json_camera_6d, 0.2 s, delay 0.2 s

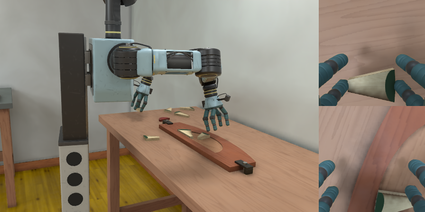R 261 88 1334, 22 98 0, -68 15 -72, 87, tips 19 -52 131, 19 51 131, -19 52 131, -19 -52 131. L -123 5 1650, -35 93 11, -30 -22 93, 56, tips 19 36 131, 19 -36 131, -19 -37 131, -19 37 131. Base. Camera 453, 3 -97 -22
{"right": {"position": [0.261, 0.088, 1.334], "rotation": [0.705, -0.156, -0.692, -0.675, 0.151, -0.722], "gripper": 0.087, "thumb": [0.019, -0.052, 0.131], "index": [0.019, 0.051, 0.131], "middle": [-0.019, 0.052, 0.131], "ring": [-0.019, -0.052, 0.131]}, "left": {"position": [-0.123, 0.005, 1.650], "rotation": [-0.886, -0.292, -0.361, -0.304, -0.221, 0.927], "gripper": 0.056, "thumb": [0.019, 0.036, 0.131], "index": [0.019, -0.036, 0.131], "middle": [-0.019, -0.037, 0.131], "ring": [-0.019, 0.037, 0.131]}, "base": [0.000, 0.000, 0.000]}

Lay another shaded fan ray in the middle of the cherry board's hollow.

{"right": {"position": [0.262, 0.088, 1.334], "rotation": [0.705, -0.155, -0.692, -0.675, 0.151, -0.722], "gripper": 0.088, "thumb": [0.019, -0.052, 0.131], "index": [0.019, 0.052, 0.131], "middle": [-0.019, 0.052, 0.131], "ring": [-0.019, -0.052, 0.131]}, "left": {"position": [-0.123, 0.005, 1.649], "rotation": [-0.886, -0.292, -0.361, -0.304, -0.222, 0.926], "gripper": 0.056, "thumb": [0.019, 0.036, 0.131], "index": [0.019, -0.036, 0.131], "middle": [-0.019, -0.028, 0.130], "ring": [-0.019, 0.029, 0.130]}, "base": [0.013, -0.002, 0.001]}
